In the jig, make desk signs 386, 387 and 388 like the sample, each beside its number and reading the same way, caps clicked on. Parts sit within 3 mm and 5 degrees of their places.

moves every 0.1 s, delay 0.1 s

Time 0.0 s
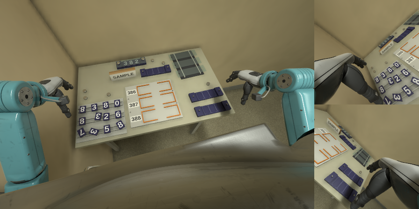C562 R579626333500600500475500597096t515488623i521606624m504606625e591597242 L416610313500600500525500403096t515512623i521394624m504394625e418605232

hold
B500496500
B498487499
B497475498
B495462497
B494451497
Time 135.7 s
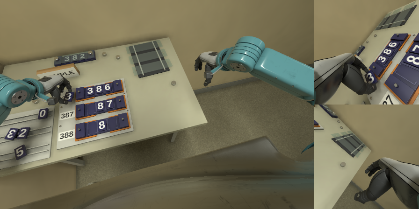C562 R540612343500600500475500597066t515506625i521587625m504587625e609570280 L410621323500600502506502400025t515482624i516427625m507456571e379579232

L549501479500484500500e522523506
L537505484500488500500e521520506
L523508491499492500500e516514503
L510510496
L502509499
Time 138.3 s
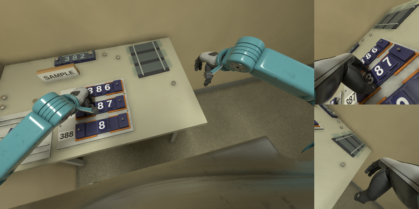C562 R540612343500600500475499597066t515506625i521587625m504587625e609570280 L427629316500600502522502403025t516482624i516427625m507456571e389589233

Lt499498500i500501500
Lt499500500i500500501
L499502499t500501500i500499500
Lt500502500i500499500
Lt500502500i500498499
Lt500503500i500497500
hold
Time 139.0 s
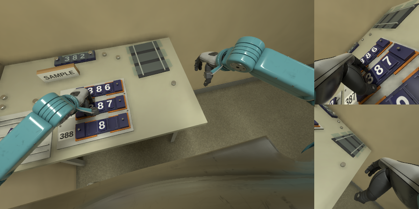C562 R540612343500600500475499597066t515506625i521587625m504587625e609570280 L427630316500600501522501403029t515485624i515423625m507456571e389589232

Li500497500m500500501
Lm500500502
Li500498500m500500503
L500499500
L500498500
L500492500
L500482500
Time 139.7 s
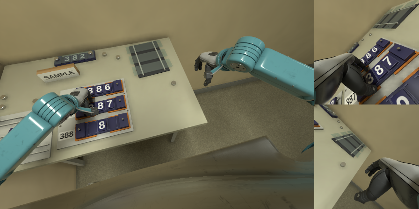C562 R540612343500600500475500597066t515506625i521587625m504587625e609570280 L427628316499600501522501403032t515486624i515421625m506456574e389588233

L492479497500501500500
L478484492500503500500
L464489486500505500500
L453491482500506500500e464465468
L447492480499506500500
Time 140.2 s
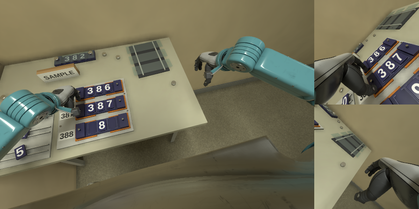C562 R540612343500600500475499597066t515506625i521587625m504587625e609570280 L413620311499600502516502401032t515486624i515421625m506456574e377578225

L445493479499507500500
L445495478500507499500
L444496478500507499500
L444499479500507500500
L445501479500507500500
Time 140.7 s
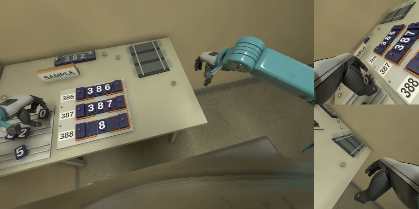C562 R540612343500600500475499597066t515506625i521587625m504587625e609570280 L384618300500600501503501400032t515486624i515421625m506456574e364551207

L446503479499507500500
L445504479499507499500
L451506482500506500500
L463509486501504500500
L478511491
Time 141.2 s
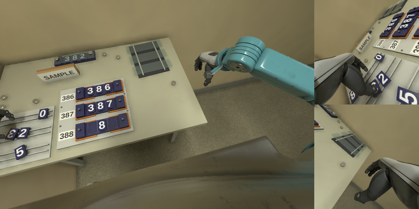C562 R540612343500600500475499597066t515506625i521587625m504587625e609570280 L358620290500600501492501400032t515486624i515421625m506456574e362538203

L491511497500501500500
L499509499
L501506500
hold
L500501500
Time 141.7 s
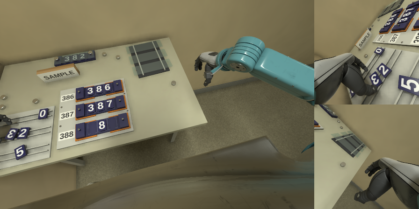C562 R540612343500600500475499597066t515506625i521587625m504587625e609570280 L356624289500600501491501400032t515486624i515421625m506456574e362541204

hold
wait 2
L502506500500501500500
L504511499
L503512499
L501510500
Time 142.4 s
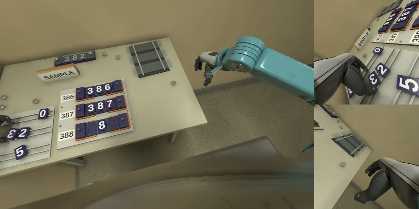C562 R540612343500600500475500597066t515506625i521587625m504587625e609570280 L356627289500600501490501400032t515486624i515421625m506456574e363543204

L501508500
L500506500
hold
hold
hold
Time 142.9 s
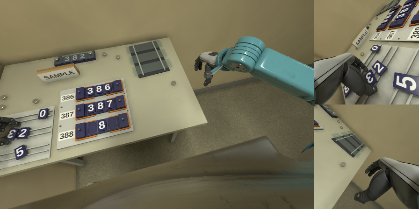C562 R540612343500600500475500597066t515506625i521587625m504587625e609570280 L357630289500600501490501400032t515486624i515421625m506456574e363546204

Lt500494500i500505500
Lt500488500i500511500
Lt500488500i500512500
Lt500496500i500503500
Lt500499499m500500499
Lm500500498
hold
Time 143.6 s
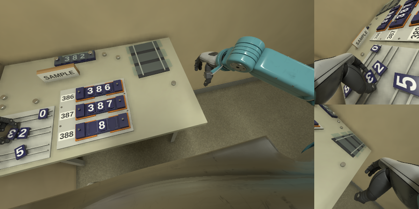C562 R540612343500600500475500597066t515506625i521587625m504587625e609570280 L357630289500600501490501400025t515481624i515425626m507456573e363546204

L500499500t500498500m500500498
L500494500
L500485500
L505482501501505500500
L514486501501515500500
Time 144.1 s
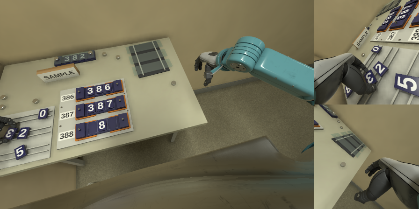C562 R540612343500600500475500597066t515506625i521587625m504587625e609570280 L357626289500600501490501401026t515482624i515426626m507456571e363542204

L523492502500524500500
L530493503500532500500
L534493503500536500500
L536493503500538500500
L536495503500538500500
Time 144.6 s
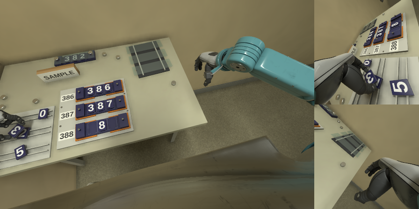C562 R540612343500600500475500597066t515506625i521587625m504587625e609570280 L371622290500600502442502419026t515482624i515426626m507456571e363549207

L535496503499538500500
L535496503499538500500e506525528
L535497503499538500500e507522531
L535498503500537500500e509521534
L535498503499537499500e511519536
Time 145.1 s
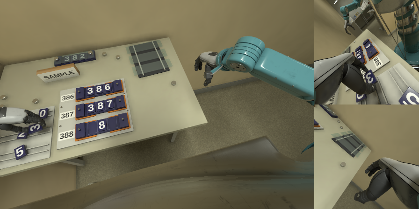C562 R540612343500600500475500597066t515506625i521587625m504587625e609570280 L390619291501600501403501475026t515482624i515426626m507456571e367562221

L535499503499537500500
L536500503500538500500
L536500503500538500500
L536500503499537500500
L536501503499537500500e520505539
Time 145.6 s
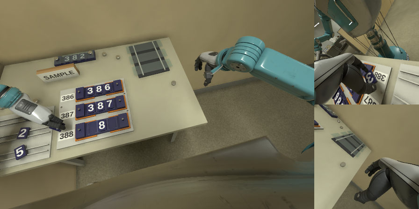C562 R540612343500600500475500597066t515506625i521587625m504587625e609570280 L409619293501600500410501543026t515482624i515426626m507456571e376570240

L536502503500537500500e517496540
L535503503500537500500e517489541
L535505503500537500500e520487541
L531506503500533500500e521487536
L523508502500525500500e518490527
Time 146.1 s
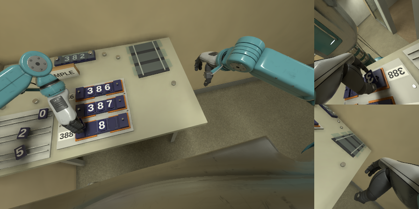C562 R540612343500600501475499597066t515506625i521587625m504587625e609570280 L427621294501600499458501591026t515482624i515426626m507456571e386565261

L514509501500515500500e512495517
L506510500e506500507
L502508500
L500505500
L500503500
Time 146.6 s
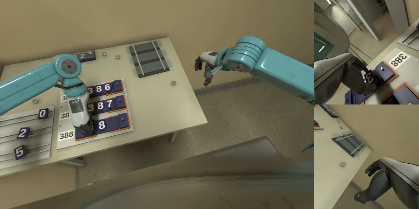C562 R540612343500600500475499597066t515506625i521587625m504587625e609570280 L432625295500600499475501597026t515482624i515426626m507456571e390564266

hold
hold
hold
L499504500501500506500
L498507500503500512500
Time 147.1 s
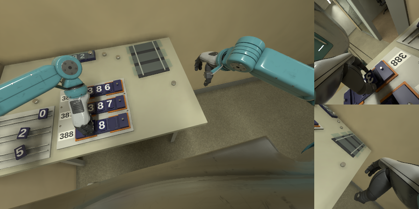C562 R540612343500600500475499597066t515506625i521587625m504587625e609570280 L432626295497600499475500597026t515482624i515426626m507456571e390565266

L499507500503500509500
L500505500
L501503499
L503501498
L504500498
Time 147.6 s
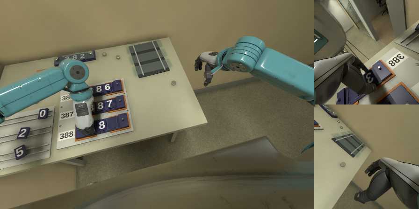C562 R540612343500600500475500597066t515506625i521587625m504587625e609570280 L432629294489599502475496597025t515482624i515426626m507456571e391565267

L504501498499500499500
L501502500497499494500
L498503501496498489500
L496502501497500491500m500500499
L497501501499503496500
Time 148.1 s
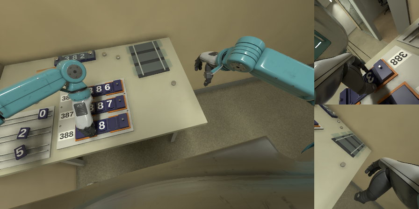C562 R540612343500600500475499597066t515506625i521587625m504587625e609570280 L433629294500600497474503597026t515482624i515426626m507456571e391566265

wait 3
Lt500499500i500501500
Lt501500500i500501500
L500500501t500501500i500499500
Lt500502500i500498500
Lt500503500i500497500
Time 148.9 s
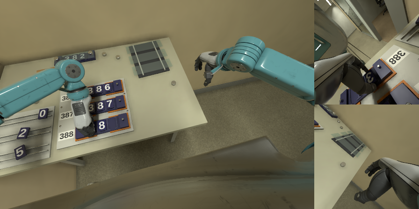C562 R540612343500600500475499597066t515506625i521587625m504587625e609570280 L432629294501600497476503597026t515482624i515424626m507456570e391566266

Lt500504500i500497500
Lt500505500i500497500
Lt500503500i500497500
Lt500501500m500500502
Li500499500m500500503
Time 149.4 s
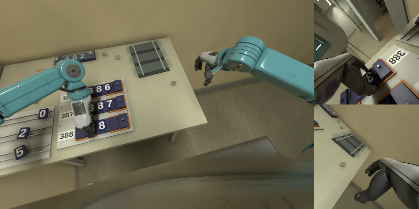C562 R540612343500600500475499597066t515506625i521587625m504587625e609570280 L432629294501600497476503597033t515487624i515420626m507456570e391566266

Lm500500503
L500499500i500501500m500500502
L500493500
L499483500e494489501
L493480500500495500500m500500501e488482499
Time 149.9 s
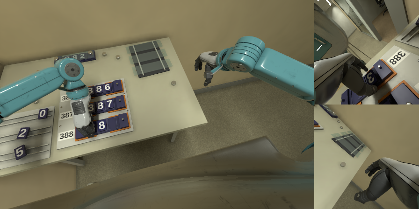C562 R540612343500600500475500597066t515506625i521587625m504587625e609570280 L432626294501600497476503597033t515487624i515420626m507456574e390564266

L483486500500486499500e481484490
L472492501500476498500
L463493501501468498500
L459493501501463499500
L458494500502462499500
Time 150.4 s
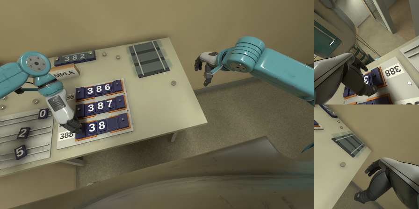C562 R540612343500600500475499597066t515506625i521587625m504587625e609570280 L417621295504600500436503576033t515487624i515420626m507457574e377559254

L457495501502462499500
L457496501502462499500
L457496501502462499500
L457496501503463499500
L458497501503463500500
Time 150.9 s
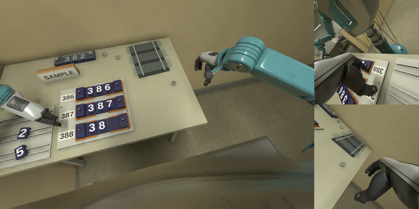C562 R540612343500600500475499597066t515506625i521587625m504587625e609570280 L395618296503600506401502517033t515487624i515420626m507457574e366554233

L458498501502463501500
L458499501502462501500
L458499501502462501500
L458499501502463501500
L459500501502463501500
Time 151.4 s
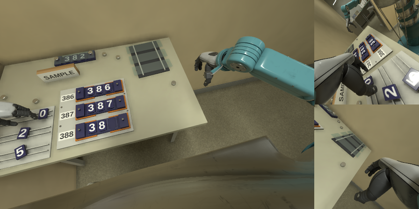C562 R540612343500600500475499597066t515506625i521587625m504587625e609570280 L372617297496600509413501450033t515487624i515420626m507457574e363547218

L459501501502462502500
L459501502502462503500
L458501502502463503500
L459502502501463502500
L459504502501463502500
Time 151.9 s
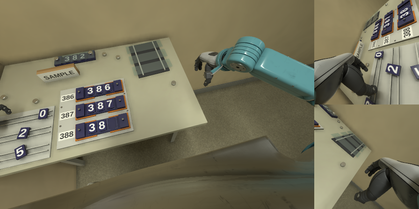C562 R540612343500600500475499597066t515506625i521587625m504587625e609570280 L349618298487599506466501406033t515487624i515420626m507457574e362542210

L459505503500462503500
L463507503500467503500
L472507503500475502500
L483509501500484502500e500503508
L493511501
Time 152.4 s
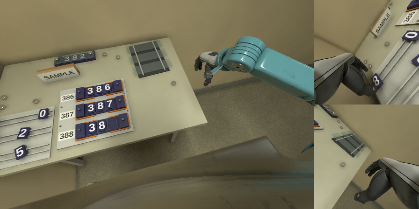C562 R540612343500600500475499597066t515506625i521587625m504587625e609570280 L333622298483599498517501401033t515487624i515420626m507457574e362544213

L498509500
L500507499
hold
hold
hold
L500506501
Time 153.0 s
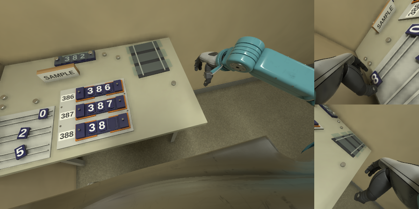C562 R540612343500600500475500597066t515506625i521587625m504587625e609570280 L332624298482598498518501402033t515487624i515420626m507457574e362545214

L500511501
L500513501
L500510500
L500508500
L500507500
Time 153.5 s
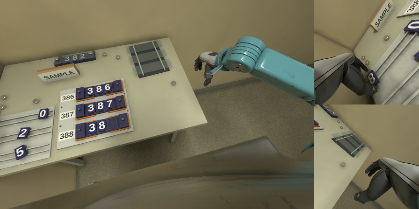C562 R540612343500600500475500597066t515506625i521587625m504587625e609570280 L332629299483598498518501402033t515487624i515420626m507457574e363547216

L500504500
hold
hold
Lt500494500i500506499
Lt500489500i500512499
Lt500488500i500513500
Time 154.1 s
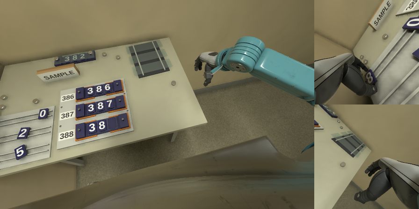C562 R540612343500600500475499597066t515506625i521587625m504587625e609570280 L332631299482598498518501402029t515484624i515423625m507457574e363548216

Lt500496500i500506500
Lt501499499i501502499m500500499
Lm500500497
Li501501499
L500499500t500498500m500500497
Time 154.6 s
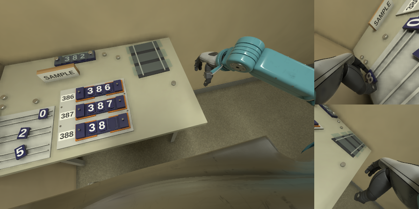C562 R540612343500600500475500597066t515506625i521587625m504587625e609570280 L332631299482598498518501402026t515483624i515426625m507456573e363548216

L500493500
L500485500
L507483500500505500500
L520487500500514500500
L532491500500524500500
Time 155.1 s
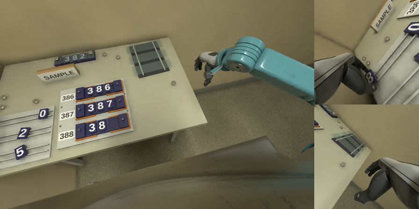C562 R540612343500600500475499597066t515506625i521587625m504587625e609570280 L334625299482598499512501401026t515483624i515426625m507456570e362545213

L543493499500532500500
L548494499500536499500
L551495499500538499500
L551495500500539499500
L551496500500539499500
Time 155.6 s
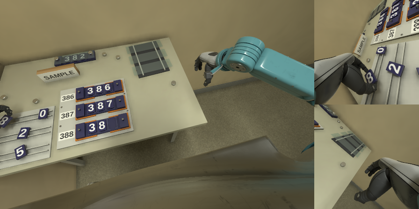C562 R540612343500600500475500597066t515506625i521587625m504587625e609570280 L358622299485598509454501411026t515483624i515426625m507456570e362543211

L551496500500538499500
L551497500500538500500
L550497500499538500500e502511520
L550498500499538499500e503512526
L549499501499538499500e504512529
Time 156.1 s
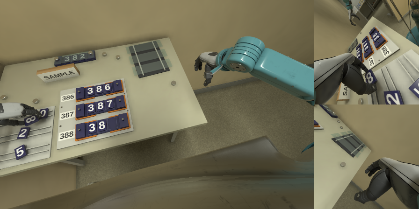C562 R540612343500600500475499597066t515506625i521587625m504587625e609570280 L385620299494598517408501462026t515482624i515426625m507456570e363548220

L549500501500538500500e507515532
L549499501500537500500
L550499500499537500500
L550501501499538500500
L549502502500538500500
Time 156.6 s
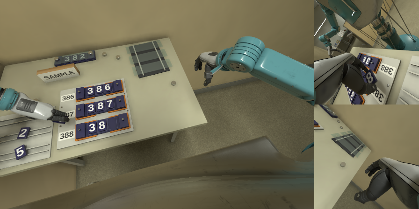C562 R540613343500600500475499597066t515506625i521587625m504587625e609570280 L411619299506598516405501530026t515482624i515426625m507456570e369557239

L549502501500537500500
L550502501499537500500e528509547
L550503502500537500500
L550504502500537500500
L544506501500533500500
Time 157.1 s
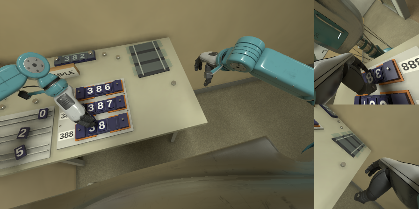C563 R540612343500600500475500597066t515506625i521587625m504587625e609570280 L438620299516598508446501584026t515482624i515426625m507456570e385562262

L533507500500525500500
L520508500500515500500
L509510500
L502509500
L500506500
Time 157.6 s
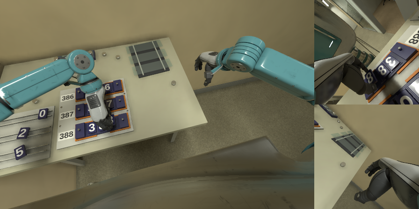C562 R540612343500600500475499597066t515506625i521587625m504587625e609570280 L451625299517598503476502597026t515482624i515426625m507456570e396565270

hold
L500501500
hold
hold
L499504500502501506500
L499508500504501512500
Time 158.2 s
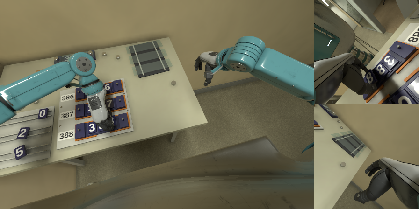C562 R540612343500600500475500597066t515506625i521587625m504587625e609570280 L450626299517599503475501597026t515482624i515426625m507456570e396565271

L500507500503501509500
L500505499
L501503499500500501500
L503501498
L505500498
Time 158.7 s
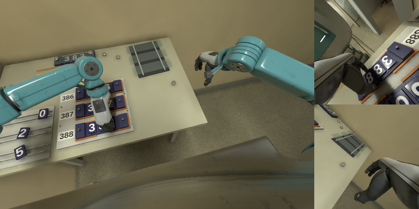C562 R540612343500600500475499597066t515506625i521587625m504587625e609570280 L450629299506600506477495597026t515483624i515426625m507456570e398566272

L504501498500500499500
L501502500498499493500e497500497
L498503501496498488500
L497502501497500491500t500496499
L498501501499503496500
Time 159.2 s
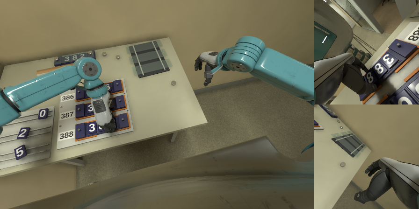C562 R540612343500600501475499597066t515506625i521587625m504587625e609570280 L451630299516599503475501597026t515483624i516426625m507456570e397567270

L499501500t500497500
hold
hold
R507498506500502500500 Lt500499500i500501500
R516497513500505500500t500507500i500496500m500498500 L499500501t500500499i500499500
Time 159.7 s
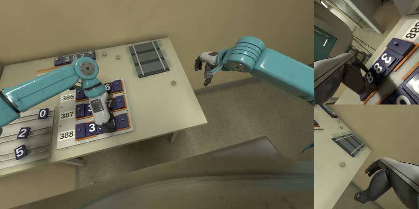C562 R540612343500600500475500597066t515506625i521587625m504587625e609570280 L451630299518598503478502598026t515482624i515426625m507456570e397567270

R526501522500509500500t500502500i500498500 Lt500501500
R533506528501512500500t500505500i500497500m500498500 L500497500t500502500i500498500
R537509531501513500500t500499500i501500500 L500489500t500503500i500498500
R538512531501514500500i501500500 L499481500500498500500i500497500
R538515532501514500500i500501500 L495482501499490501500i500497500m500500502
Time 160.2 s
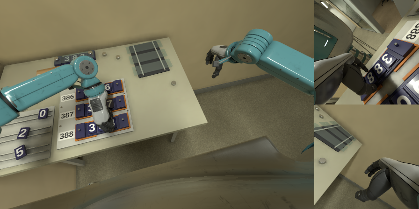C562 R556615356500600501493499600060t515510625i521585625m504585625e611568280 L451627299518598502477502597029t515484624i515423625m507456570e396565270

R536518530501513500500i499500500 L489488501499480501500t500501500m500500503
R529518524501510500500 L484491502499471501500
R520516516501507499500 L480491502499465502500m500500502e469494473
R510513509501504499500 L479491502499462502500e469492470
R503511503 L479491503499461501500e471492468
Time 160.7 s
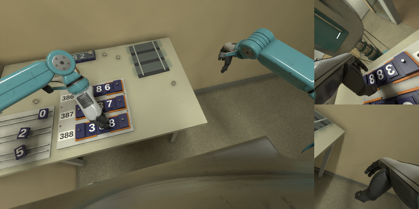C562 R571623368500600501512499599061t515509625i521585625m504585625e608571281 L443620300512599508436502577032t515486624i515421625m507457574e382562259

R500507500 L479492503498461501500
R500505500 L479493502498461501500
R500502500 L479493502498461501500
L479493503498461500500
L479494503498462500500
